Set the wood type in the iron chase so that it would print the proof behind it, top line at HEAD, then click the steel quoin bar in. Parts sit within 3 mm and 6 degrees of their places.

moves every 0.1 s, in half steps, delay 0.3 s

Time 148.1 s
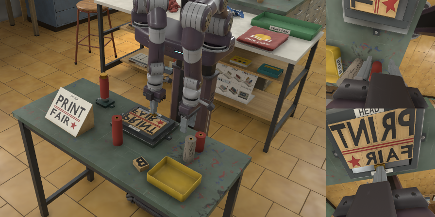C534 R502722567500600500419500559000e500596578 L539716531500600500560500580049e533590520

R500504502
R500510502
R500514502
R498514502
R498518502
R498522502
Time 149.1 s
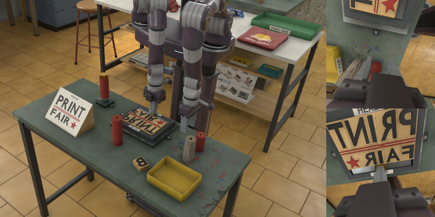C534 R502724567500600500419500559000e500598578 L539716532500600500560500580049e533590520

hold
R500498500500500500540
R499484488500500500540
R497466474500500500540
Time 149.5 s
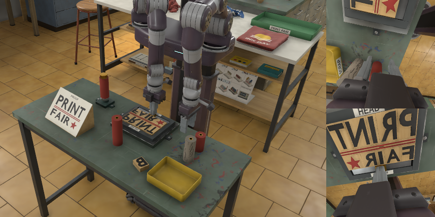C534 R502724567500600500419500559000e500598578 L539716531500600500560500580049e533590520

R486436460500500500530
R473412457
R457402478
R446406505500500500500
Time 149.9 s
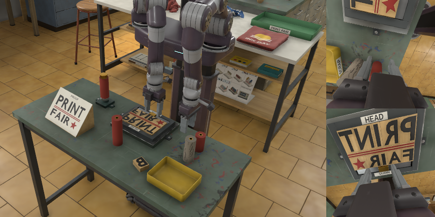C534 R501719562500600500419500559070e499595577 L539716531500600500560500580049e533590520

R453428520
R468456523
R485480515
R495494505
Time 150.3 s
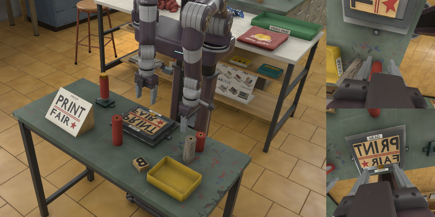C534 R491698559500600499419501559070e491578583 L539716531500600500560500580049e533590520

hold
R500498502500500500500
hold
hold
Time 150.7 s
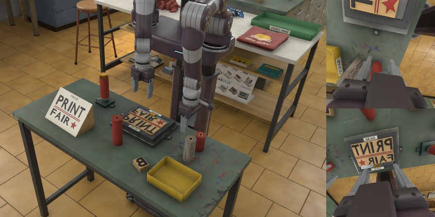C534 R488695561500600500419500559070e488572586 L539716531500600500560500580049e533590520

hold
hold
hold
hold
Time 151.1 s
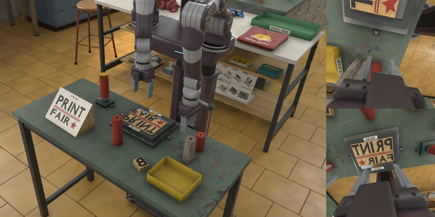C534 R488695561500600500419500559070e488572586 L539716532500600500560500580049e533590520

hold
hold
hold
hold
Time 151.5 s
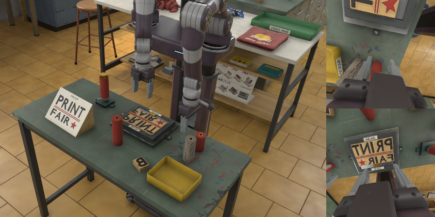C534 R488695561500600500419500559070e488572586 L539716531500600500560500580049e533590520

hold
hold
hold
hold
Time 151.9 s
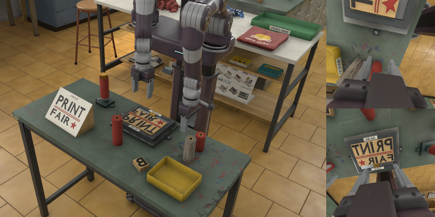C534 R488695561500600500419500559070e488572586 L539716531500600500560500580049e533590520

done
